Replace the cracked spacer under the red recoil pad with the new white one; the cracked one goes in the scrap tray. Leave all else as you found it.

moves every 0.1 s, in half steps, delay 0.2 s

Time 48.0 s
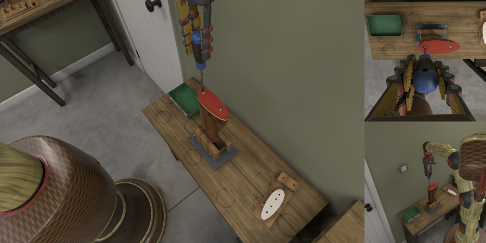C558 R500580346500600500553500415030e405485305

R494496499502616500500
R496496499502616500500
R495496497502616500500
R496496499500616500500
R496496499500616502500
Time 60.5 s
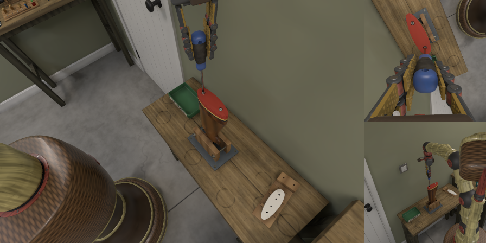C558 R499580346500600500403500477030e406485305

R498506498500386500500
R498506498500382500500
R498506498498382500500
R496506501498382500500
R496506501498382500500
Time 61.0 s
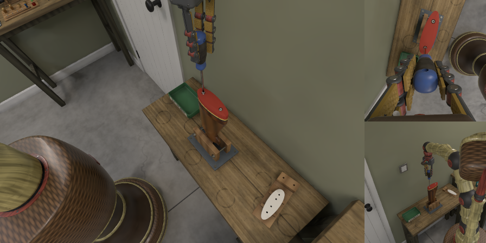C558 R500580346500600500453500412030e406485305

R496506499500382500500
R496506499500382500500
R496506499500382500500
R496506501498382500500
R496506501498382500500
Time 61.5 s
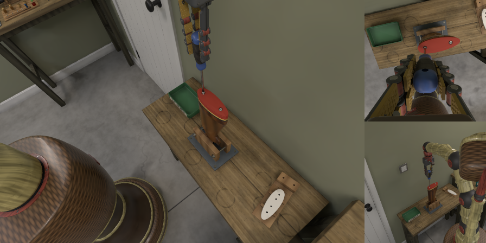C558 R500580346501600500563500423030e405485305

R496506501498382500500
R496506501500380500500
R496506499500380500500
R496506499500382500500
R496506501500382498500
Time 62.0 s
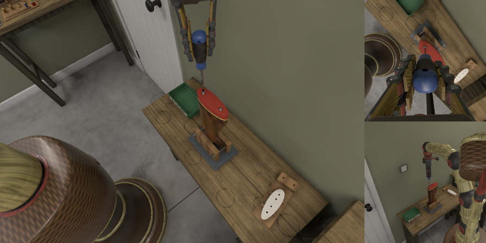C558 R500580346500600500598500519030e406485305

R494506501498382498500
R494506499500382498500
R496506499500382500500
R496506499500382500500
R496504499500388500500
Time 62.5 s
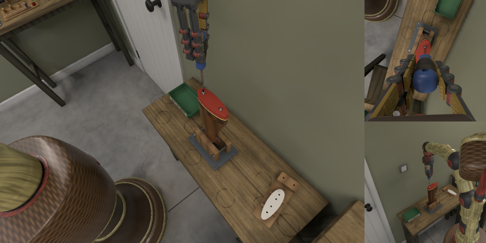C558 R499580346500600500541500591030e406485305

R496496499500428500500
R496488499500480500500
R496486499502542500500
R496486499502590500500
R496492499502612500500
